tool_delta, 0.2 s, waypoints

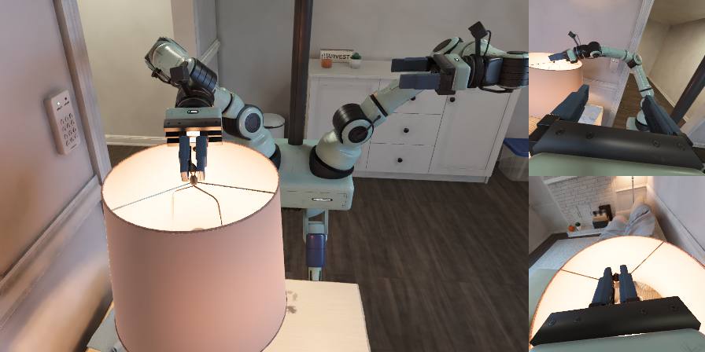R -110 305 545, 9 39 -92, -100 0 -10, 14. L 294 224 835, -99 7 11, 11 -6 99, 94. Camera 1511, 1 50 87, 100 -1 0

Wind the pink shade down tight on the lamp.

R497503502454499519496 L500499500500500500500
